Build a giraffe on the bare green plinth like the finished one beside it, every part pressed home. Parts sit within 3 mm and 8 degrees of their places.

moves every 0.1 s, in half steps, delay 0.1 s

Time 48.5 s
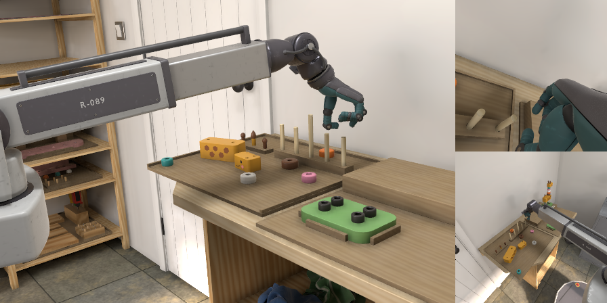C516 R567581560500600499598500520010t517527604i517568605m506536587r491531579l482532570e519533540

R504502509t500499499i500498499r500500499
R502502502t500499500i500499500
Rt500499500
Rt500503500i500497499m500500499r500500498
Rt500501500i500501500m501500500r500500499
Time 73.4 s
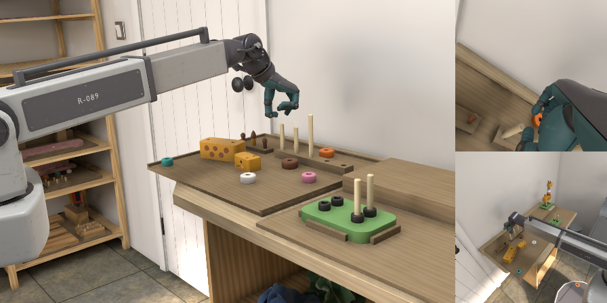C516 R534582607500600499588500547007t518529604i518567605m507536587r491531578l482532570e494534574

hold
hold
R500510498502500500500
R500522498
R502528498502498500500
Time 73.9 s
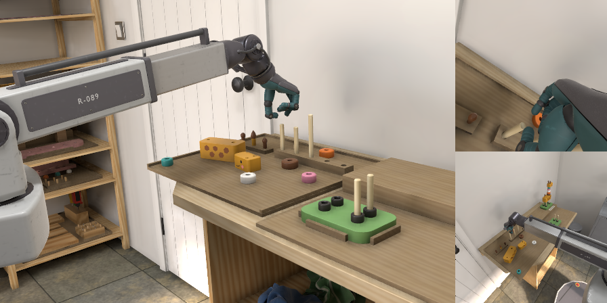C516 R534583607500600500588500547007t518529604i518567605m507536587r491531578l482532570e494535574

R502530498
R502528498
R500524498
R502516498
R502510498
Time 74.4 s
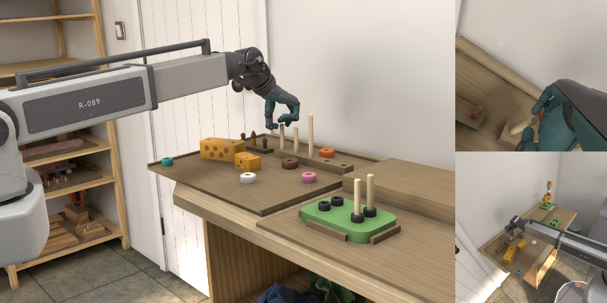C516 R534591607500600500588500548007t518529604i518567605m507536587r491531578l482532570e494541573

hold
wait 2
Rt500503500i500496499
Rt500505500i500495499
Ri500495499
Ri501495499
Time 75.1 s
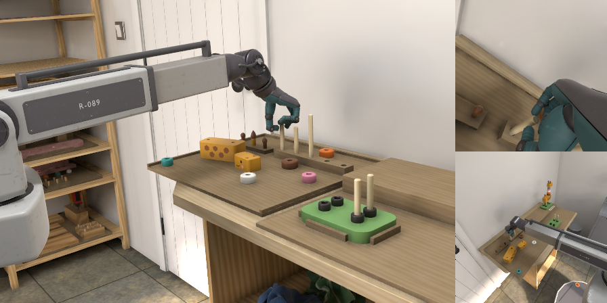C516 R534592607500600500588500548004t518531604i518564605m507536587r491531578l482532570e494542573

Ri501495499
Rt500501500i501495499
Rt500503500i501496499
Rt500500499i500499499m500500499
Rt500503497i500497498m500499496r501499496l501500497
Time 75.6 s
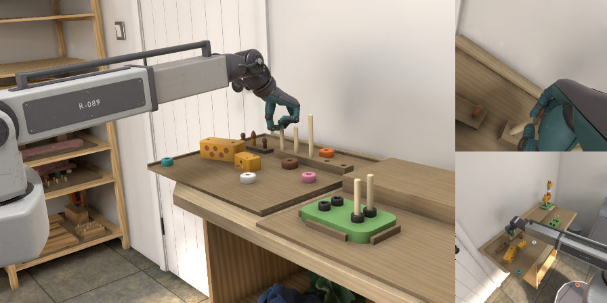C516 R534592607500600500588500548000t517534604i519558604m507536587r491531578l482532570e494542573

Rt501503497m500498496l502499496
Rt501505498i501495498m500498496r500499496
Rm500498496r500499496l502500496
Rm500498496r500499496l502500496
Ri501495497m500499496r500499496
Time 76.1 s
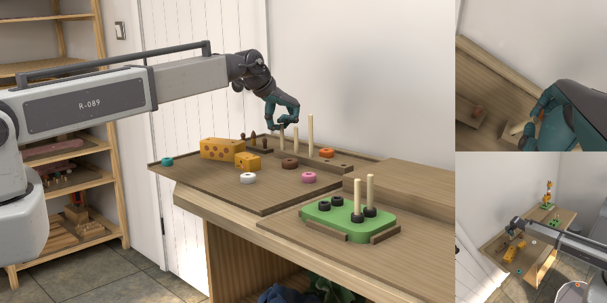C516 R534592607500600500588500548000t518536604i519558604m507534582r492530574l483531566e494542573

Rt500503498m500499496r500499496l501499496
R500494498m500499496r500499496l500499496
R500484498m500499496r500499496
R503468496m500499496r500499496l500500498
R503450495m500499496r500500496l500501498
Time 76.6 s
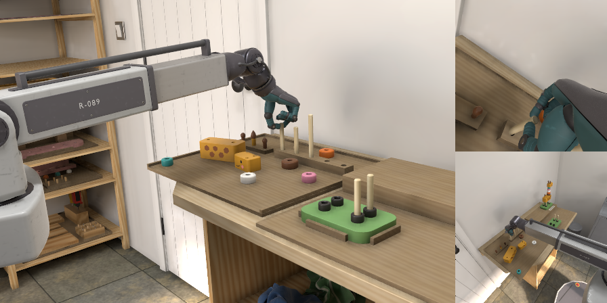C516 R534590607500600500588500548000t518536604i519558604m507532576r492529569l483530559e494541573

R504430482500502500500
R505414464m500500497r500500497
R506412440500504500500
R508420418500506500500m500501498r500500497
R510442400500506502500
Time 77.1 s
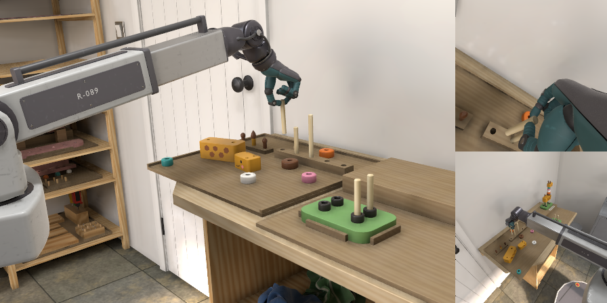C516 R535571600500600501589499547000t518536604i519558604m507532571r492528565l483531557e494525567

R511472384500508502500
R511494376500508500500
R512504372498508500500
R513506374498508500500
R513508374500510500500
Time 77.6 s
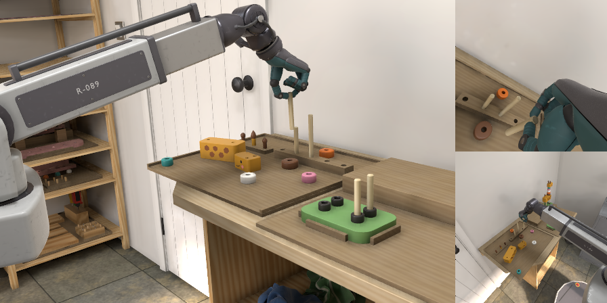C516 R537564569500600501591499540000t518536604i519558604m507532570r492528564l483531557e493519541

R513512374500510502500
R511514374498508502500
R513516376498508500500
R513520376498508500500
R513522376498508500500
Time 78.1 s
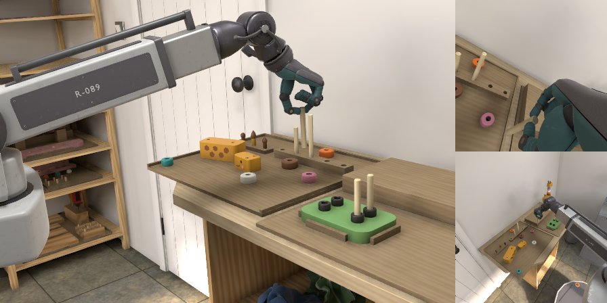C516 R540567536500600501594500533000t518536604i519558604m507532570r492528564l483531557e493522514

R513524376498510500500
R511524384498508502500
R509524394498508502500
R510526412498506500500
R507530436498504500500
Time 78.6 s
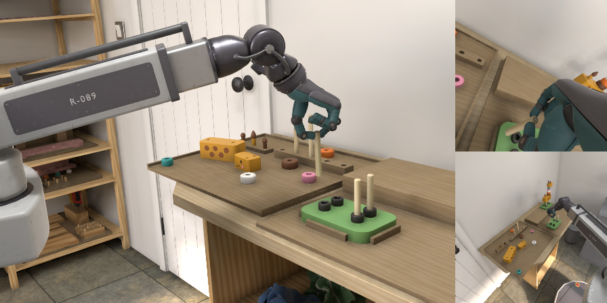C516 R543573504500600501597500526000t518536604i519558604m507532570r492528564l483531557e493528489

R506526458498504500500
R503520476
R502512490
R502504498500500500500
hold
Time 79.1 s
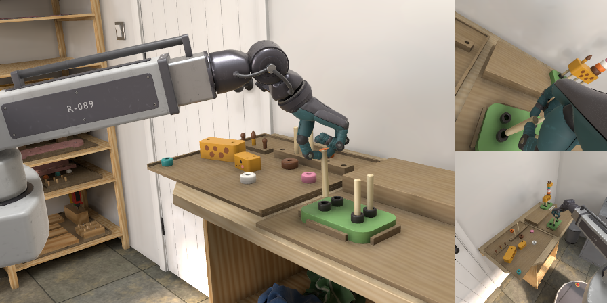C516 R544579493500600500597500523000t518536604i519558604m507532570r492528564l483531557e493532481

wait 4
R502500502
hold
hold
hold
R500504500
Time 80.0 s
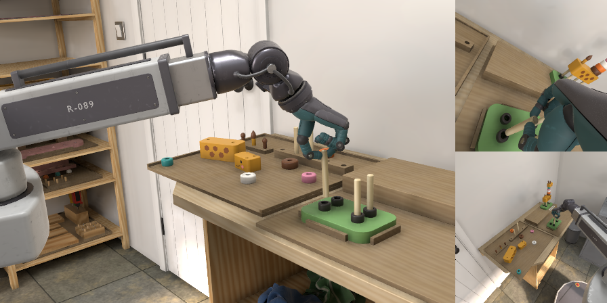C516 R544579493500600500597500524000t518536604i519558604m507532570r492528564l483531557e493532481

R498508500
R498510500
R500510500
R500512500
R500512500
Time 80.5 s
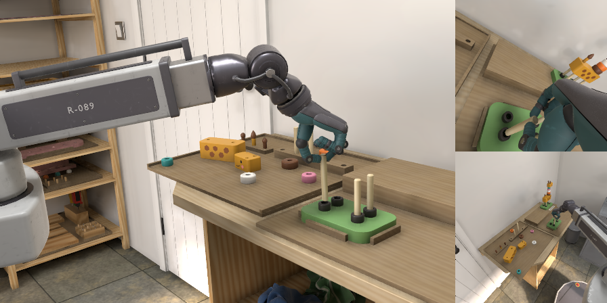C516 R543581493500600500597500523000t518536604i519558604m507532570r492528564l483531557e493534481

R502512500
R502510500
R502510500
R502512500
R502512498
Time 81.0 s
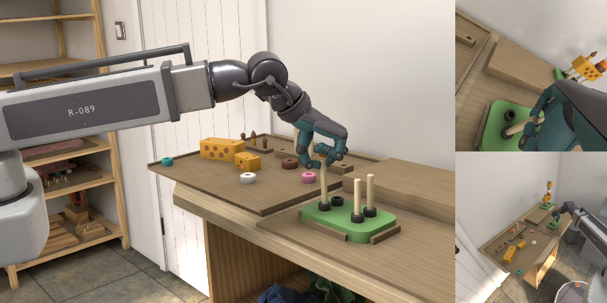C516 R543584493500600500597500524000t518536604i519558604m507532570r492528564l483531557e492536481

R502512498
R502512500
R502512500
R500512500
R500510500
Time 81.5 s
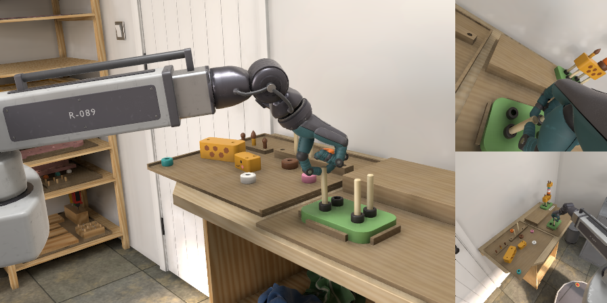C516 R543587493500600500597500524000t518536604i519558604m507532570r492528564l483531557e493539481

R502508500
R502506500
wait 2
R502502500
Rt500501499i500498499r500500499
R502502500t500499500i500501500r500500501
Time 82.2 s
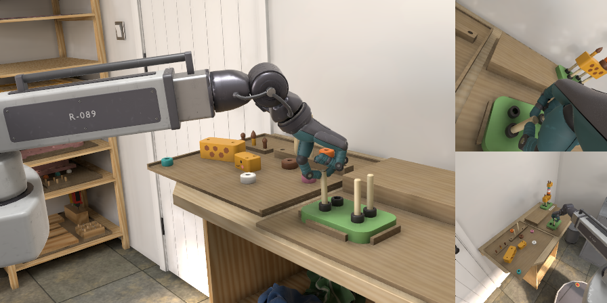C516 R543589493500600500597500524000t518536604i519558604m507532570r492528564l483531557e492540481

Rr499500500
Rt500499500r500500499
Rt500499500i500501500r500500499
Rt500497500i500502501
R502500500t500493500i499507501m500500504r500500503l500500502
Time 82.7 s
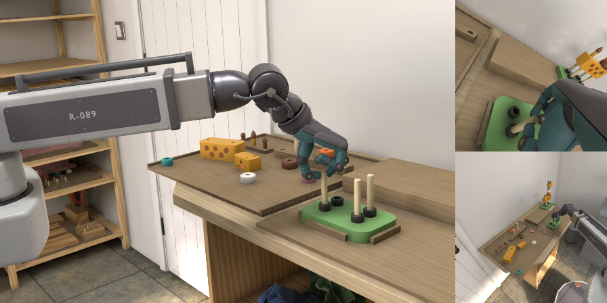C516 R543589493500600500597500524000t518534604i519560604m507532570r492528564l483531557e493540481

R502486500t500494500m500502509l500500506
R501470504500498500500t500498500i499504500r499502508l500499507
R502456523500492500500t499501500m499503509r499501506l500501507
R501450547500484500500t499500500m499502508l500501504
R500458580500474500500m500501506r500501503
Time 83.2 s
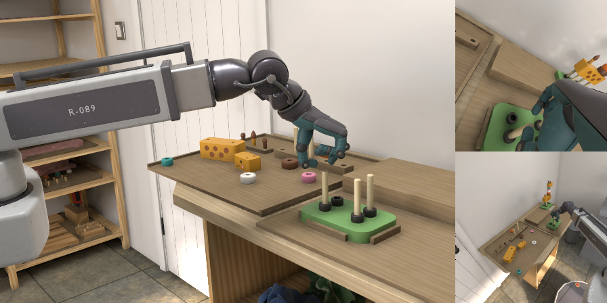C516 R543583495500600500597500526006t518529604i518566605m507534579r492529572l482530563e493536482

R501470604500464500500m500501505r500501503l500501502
R502478621500460500500r500501503l500501502
R503482627502458502500r500501503l500501505
R503484627502456502500
R503486627502456500500
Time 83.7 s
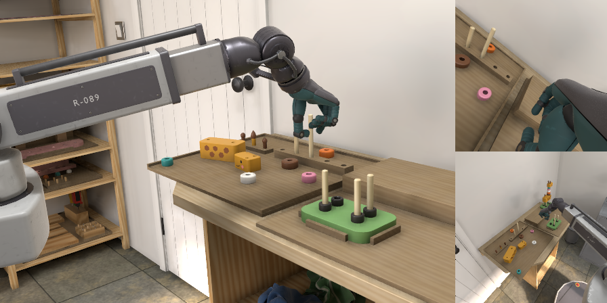C516 R543574526500600499581501558007t517529604i518566605m506536587r492531577l482532568e498529499

R501488629502456500500
R501492629502456500500l500500501
R501494629502456500500
R503498629502456500500
R503504629502456500500
